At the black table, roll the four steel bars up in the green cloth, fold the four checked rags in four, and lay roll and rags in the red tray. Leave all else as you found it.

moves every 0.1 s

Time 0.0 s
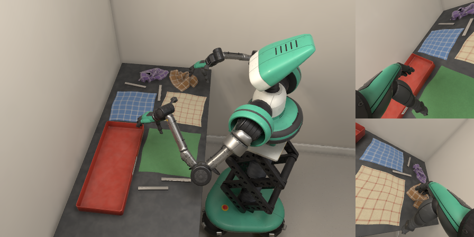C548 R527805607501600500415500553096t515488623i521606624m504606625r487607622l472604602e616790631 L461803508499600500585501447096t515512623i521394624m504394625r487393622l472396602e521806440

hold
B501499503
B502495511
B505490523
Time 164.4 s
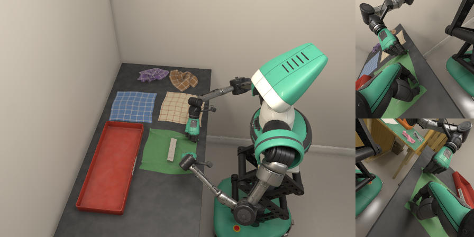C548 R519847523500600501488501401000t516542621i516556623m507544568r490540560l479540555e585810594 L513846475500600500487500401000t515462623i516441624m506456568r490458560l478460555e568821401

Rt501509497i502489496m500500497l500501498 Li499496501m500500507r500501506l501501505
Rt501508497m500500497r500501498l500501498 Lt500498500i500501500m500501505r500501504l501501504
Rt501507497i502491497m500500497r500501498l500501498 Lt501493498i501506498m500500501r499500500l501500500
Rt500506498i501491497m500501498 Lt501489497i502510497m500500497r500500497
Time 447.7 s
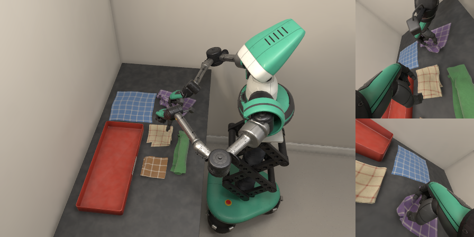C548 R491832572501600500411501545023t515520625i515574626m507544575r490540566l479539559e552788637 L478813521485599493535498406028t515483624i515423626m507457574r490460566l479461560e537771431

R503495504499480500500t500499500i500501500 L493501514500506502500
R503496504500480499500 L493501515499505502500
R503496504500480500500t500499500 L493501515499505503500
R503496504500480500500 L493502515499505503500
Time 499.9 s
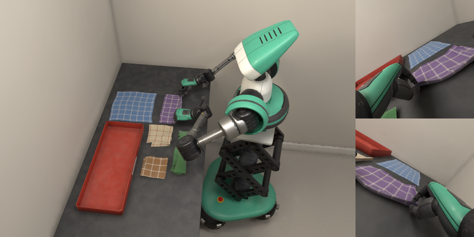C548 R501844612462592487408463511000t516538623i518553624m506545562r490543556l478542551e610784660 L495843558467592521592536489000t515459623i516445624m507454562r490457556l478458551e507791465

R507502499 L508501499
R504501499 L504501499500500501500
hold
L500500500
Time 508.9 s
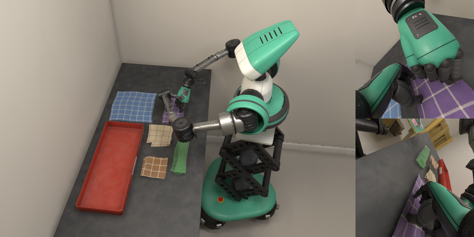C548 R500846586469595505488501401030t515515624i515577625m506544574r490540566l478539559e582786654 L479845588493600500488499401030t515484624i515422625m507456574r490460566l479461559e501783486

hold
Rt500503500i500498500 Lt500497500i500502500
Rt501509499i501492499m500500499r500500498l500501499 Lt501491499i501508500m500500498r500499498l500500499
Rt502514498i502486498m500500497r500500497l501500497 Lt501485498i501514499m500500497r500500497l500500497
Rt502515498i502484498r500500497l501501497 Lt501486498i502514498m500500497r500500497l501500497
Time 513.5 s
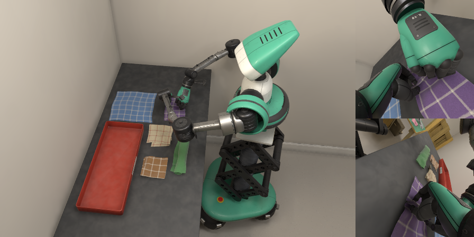C548 R500847586469595505488501401000t514538623i517554623m507544563r490542557l478541551e582786654 L479845588493600500488499401000t516462623i516445624m506455564r490458557l479459552e501783486

Rt503509497i501492497 Lt500494498i501505498
Lt501489496i502510496m500500501r500499500l500499500
Lt501489496m500499498r500499498l500499498
hold
Lm500500497r500499498l500500498
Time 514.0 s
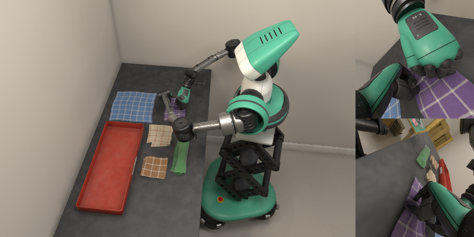C548 R500847586469595505488502401000t514538623i517554623m507545563r490543556l478542551e582786654 L479845588493600500488499401000t516461623i517445624m506455565r490458558l479458552e501783486

Rt503510497 Lm500500498
hold
Lr499500499
hold
R500501501 L500501500
R500499501 L500498500
R500494501 L499493500
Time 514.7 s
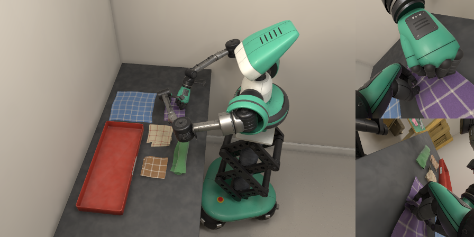C548 R500847586469595505488502401000t514538623i517554624m507545563r490543556l478542551e582786654 L479845588493600499488499401000t516461623i517445624m506455563r490457556l478459551e501783486

R500486500 L499486500
R500479500t503505499i501495499r499501499 L500479501e497488499
R501474500t502501500i500499500r499501500 L502474501
R502471502t502502500i500498500m500500501r500500501l501500501 L502471502
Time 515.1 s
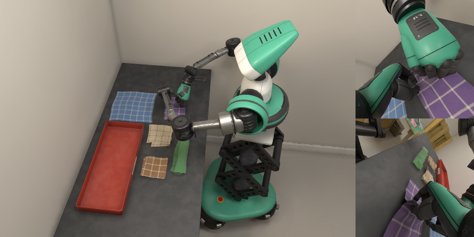C548 R500839586469595506487502401000t514538623i517555624m507545563r490543556l478542551e582783655 L479838588493600499488499401000t516460623i517445624m506455563r489457556l478459551e500779485

R502468503m500500502l501499501 L502468503
R504467503t501503499i500497499e503485505 L503466504
R504465504t501504499 L504465504
R505465505r500500501 L505465505
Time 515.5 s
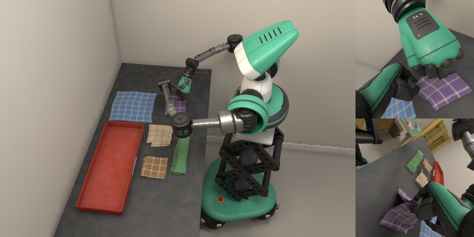C548 R501826588469595506488502401000t514538623i516555624m507545564r490543557l479541552e584778657 L480825590493600499488499401000t516460623i517445624m506455563r489457556l478459551e499773485

R506466506 L506465506e498482504
R509470508500500499500i501496499 L509470509
R513477512m500499501 L513475513500500499500
R518484518500500498500 L519484518499500498500
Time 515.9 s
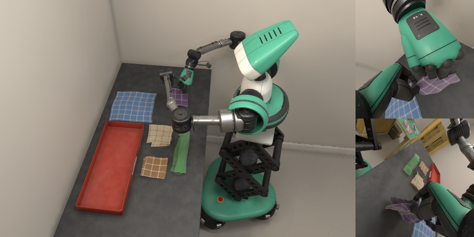C548 R505814591470595505487502401000t514538623i517555625m507545565r490543558l479541552e587774659 L484813593493600499488499401000t516460623i517445624m506455563r489457556l478459551e499767488

R523491524500500497500 L524491523499500498500
R527495527499500497500 L527495527500500498500
R529499528499500497500t502506498i501494498m500501499r500500499 L529498528500500497500
R529499528500500497500t502507498i501493498l500501499 L530498528500500497500e504496526
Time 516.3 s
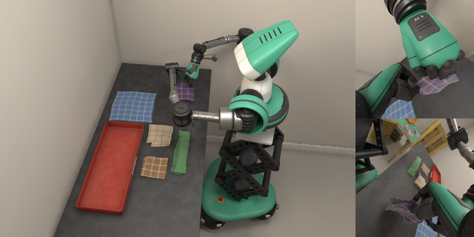C548 R515812601473596505487501401000t514538623i517555625m507544565r490543558l479541552e600771662 L494810603497600499488498401000t516460623i517445624m506455563r489457556l478459551e500766497

R529499528500500497500t502509497i501491497m500501498r500500498 L530499528500500497500e505495527
R529498529500500497500t502510497i501490496 L529498529500500498500
R529499529500500496500t502512496i501489495 L529499528500500498500
R527499527 L528498527500500498500
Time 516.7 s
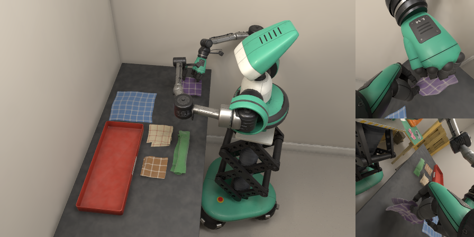C548 R527811612476597505488502401000t514538623i516554624m507545563r490543556l478542551e615767663 L506810614500600498487498401000t516460623i517445624m506455563r489457556l478459551e502765508

R525499524500500497500i502489496 L525499524500500498500
R520499519t502510497i501491497 L520499519500500498500
R513499513499500498500t502505499i501495499r499501499 L513499513
R507500507t502504499i501496499r499500500 L508499507
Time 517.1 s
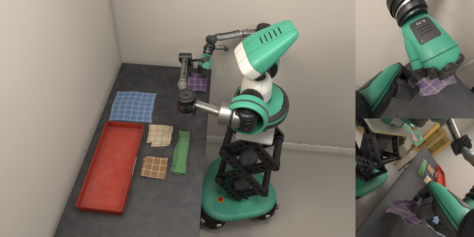C548 R535811620478598504488502401000t514538624i516555625m507545563r490543556l478542551e625763661 L514810622503600497487498401000t516460623i517445624m506455563r489457556l478459551e505765516

R503500503500500499500m499499501r500500501l500499501
hold
Rt501505499m500499502r500500501
Rm500500501l501500501
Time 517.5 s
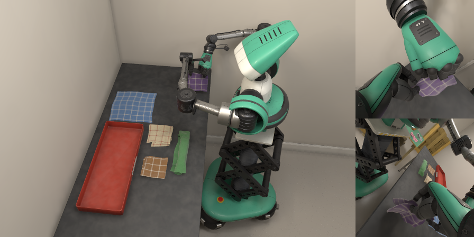C548 R536811621479598504488502401000t514538624i517555625m506544564r490543557l478541552e626763661 L515810623503600498487498401000t516460623i517445624m506455563r489457556l478459551e506765516

L500500500
Ri500495498
hold
hold
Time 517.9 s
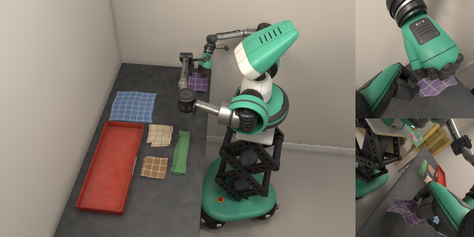C548 R536811621479598504488502401000t514538624i516555625m506544565r490543558l479541553e626763661 L515810623503600498487498401000t516460623i517445624m506455563r489457556l478459551e506765517

hold
hold
hold
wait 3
R500502500 L500502500501500499500
